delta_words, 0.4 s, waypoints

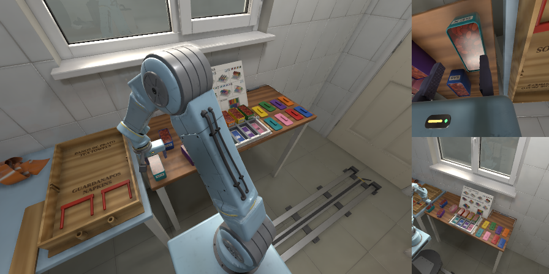R -240 556 391, 0 100 0, -89 0 -46, 64. Base. Camera 661, 0 72 69, 100 0 0

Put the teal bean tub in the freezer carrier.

R left 8 down 9 near 7 tipaway 0 B500500500
